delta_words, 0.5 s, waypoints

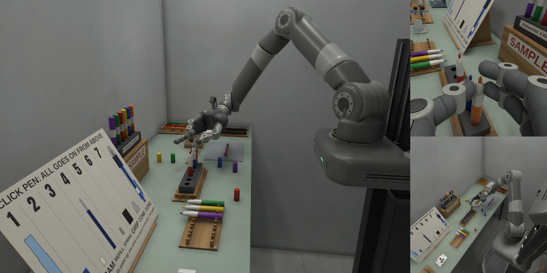R -32 378 1099, -52 33 -79, -84 -3 54, 8, tips 0 -16 176, 30 8 176, 0 16 179, -30 94 176. Base. Camera 522, 0 32 95, 100 1 0

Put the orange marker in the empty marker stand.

R down 26 close 8t500505498i500499500m500490496r500500500 B500500500
